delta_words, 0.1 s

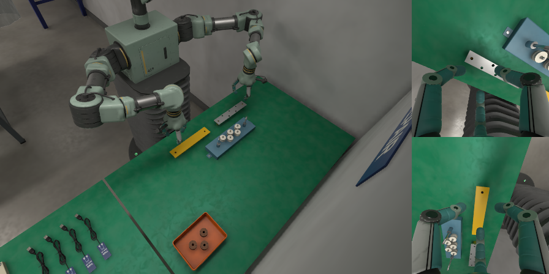R -96 824 601, -1 100 -1, -35 1 94, 61, tips 0 -38 147, 33 19 147, -33 19 147. L 242 855 917, 0 100 0, 21 0 -98, 61, tips 0 38 146, 33 -19 146, -33 -19 147. Base. Camera 1787, 4 81 59, 100 -4 0

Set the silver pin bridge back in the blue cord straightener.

R right 59 away 57 ccw 15 open 1t500500500i501500500m500500500 L right 13 down 56 away 16 tipaway 0 open 1t500501500i501500500m500499500 B500500500
